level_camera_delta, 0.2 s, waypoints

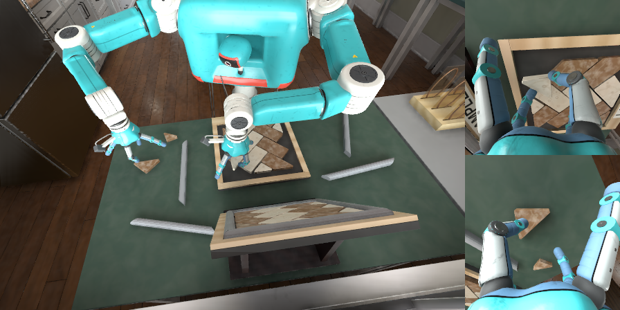R -363 567 444, 0 100 0, -16 0 99, 62, tips 0 -37 123, 96 0 108, 0 37 123, -96 0 108. L -21 559 390, -8 100 5, -76 -9 64, 30, tips 0 21 124, 83 0 118, 0 -22 123, -88 0 115. Base. Camera 629, -4 81 59, 100 5 0

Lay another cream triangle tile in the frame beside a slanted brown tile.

R500499500500500500501t500499500i500500500m500500500r501500501 L662510525505433514486t500493497i500500500m500509496r499500499 B500500500
